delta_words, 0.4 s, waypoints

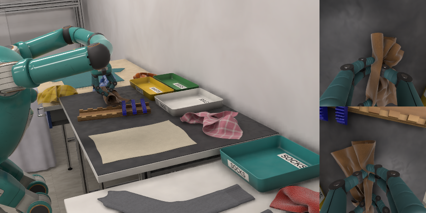R -282 455 1695, 0 100 1, -94 0 -33, 0, tips 0 -19 143, 12 -7 143, -12 -7 143. L -307 472 1800, 0 100 1, 94 -1 33, 0, tips 0 11 143, 12 -3 145, -12 -5 145. Base. Camera 498, -2 30 95, 100 8 0

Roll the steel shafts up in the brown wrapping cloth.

R down 6 tipaway 0 open 1t500515493i500490494m500490494 L down 1 tipleft 1t500483492i500514493m500515492
